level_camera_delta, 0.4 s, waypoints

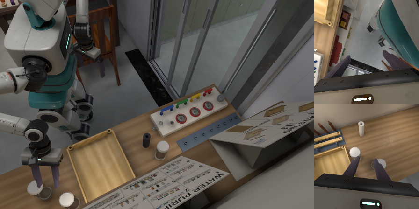R -349 943 190, -1 87 -49, -100 0 1, 55. L -267 936 781, 0 100 0, -87 1 49, 128. Base. Camera 1164, 8 85 52, 100 -9 0

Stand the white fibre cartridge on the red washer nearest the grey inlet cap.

R496532409489489499500 L500500500 B500500500
